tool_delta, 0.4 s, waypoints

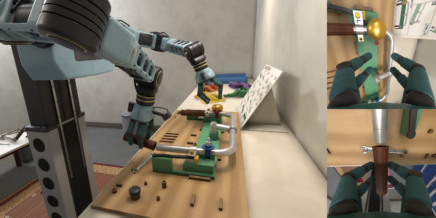R -99 276 630, -24 97 7, -32 -1 -95, 27, tips 19 -22 131, 19 21 131, -19 21 131, -19 -21 131. L 209 202 877, 36 93 -12, 88 -37 -29, 40, tips 18 28 131, 19 -28 131, -19 -28 131, -19 28 131. Base. Camera 364, -2 26 96, 100 6 0

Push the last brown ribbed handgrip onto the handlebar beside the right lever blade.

R505499497500489500499t500500500i500500500m500500500r500500500 L500500501500500500499t500500500i500500500m500500500r500500500 B500500500
